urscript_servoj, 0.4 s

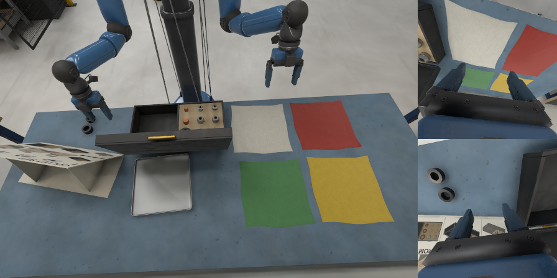R joints 21 4 103 3 -99 -20, 463 -348 125, 14 1 -99, 0 100 1, 65. L joints 33 3 120 11 -106 -28, 445 405 224, 34 0 -94, 0 100 0, 94. Torso joints 837. Base. Camera 958 106 788, -46 0 -89, 8 100 -4
servoj([0.3647, 0.0666, 1.7923, 0.0598, -1.7292, -0.3517]) # right
rq_move(79) # right
servoj([0.5814, 0.0601, 2.0897, 0.1961, -1.8481, -0.4957]) # left
rq_move(0) # left
set_torso([0.837])
set_base([0.000, 0.000, 0.0000])

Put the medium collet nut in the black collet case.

servoj([0.5824, 0.1681, 1.6229, 0.0592, -1.7112, -0.5744]) # right
servoj([0.5807, 0.0602, 2.0898, 0.1952, -1.8481, -0.4953]) # left
set_base([0.000, 0.000, -0.0001])
